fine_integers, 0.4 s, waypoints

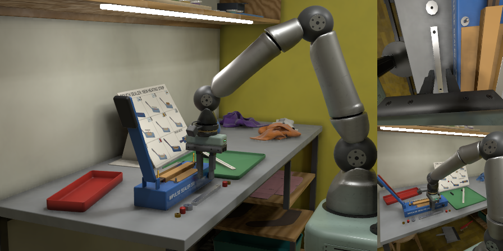R 438 137 63, 0 0 -100, 100 0 0, 24. Camera -116 1472 452, 41 -90 -17, -91 -42 1
43775,13730,6304,22173,22252,60,2397

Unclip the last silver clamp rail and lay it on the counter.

50179,14154,11051,22178,22258,33,2398
